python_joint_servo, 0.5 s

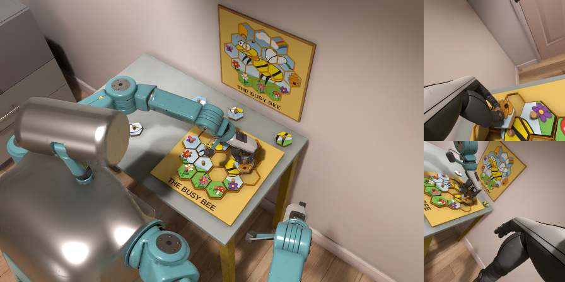R joints 76 119 -54 135 103 -51 7, 379 -404 192, 0 0 -100, 97 26 0, 96, tips 15 -12 123, 21 106 124, 4 106 125. L joints 100 0 -91 77 69 -54 29, 552 -145 77, 0 0 -100, -58 81 1, 1, tips 15 -34 125, 17 -56 126, 7 -45 63. Torso joints 168. Base. Camera -13 -525 1104, 44 40 -80, 62 -78 -5
right.servo_j([1.331, 2.081, -0.937, 2.362, 1.796, -0.883, 0.119])
right.gripper.move(0.096)
right.move_thumb(0.015, -0.012, 0.123)
right.move_index(0.021, 0.106, 0.124)
right.move_middle(0.004, 0.106, 0.125)
left.servo_j([1.748, 0.001, -1.594, 1.345, 1.199, -0.947, 0.498])
left.gripper.move(0.001)
left.move_thumb(0.015, -0.034, 0.125)
left.move_index(0.017, -0.056, 0.126)
left.move_middle(0.007, -0.045, 0.063)
torso.move(0.168)
base.move(0.000, 0.000, 0.000)

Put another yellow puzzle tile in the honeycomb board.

right.servo_j([1.332, 2.081, -0.939, 2.361, 1.798, -0.882, 0.117])
left.servo_j([1.721, -0.092, -1.582, 1.234, 1.240, -0.922, 0.378])
left.gripper.move(0.000)
left.move_thumb(0.017, -0.045, 0.122)
left.move_index(0.018, -0.045, 0.122)
